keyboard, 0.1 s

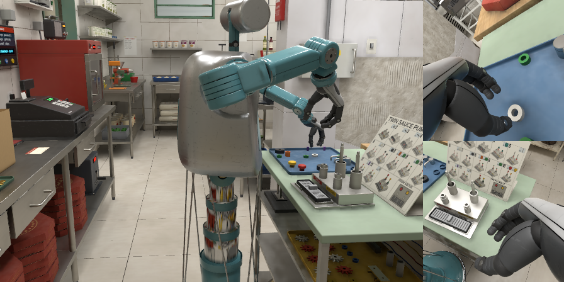R 302 194 1094, -35 83 43, 93 33 14, 40, tips 15 19 125, 21 74 125, 4 74 125. L 526 460 1875, 0 100 0, -82 0 -57, 41, tips 15 -19 124, 24 -74 125, 6 -75 125. Base. Camera 529, 0 23 97, 100 0 0

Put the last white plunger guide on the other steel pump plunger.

R> x1 L> f2
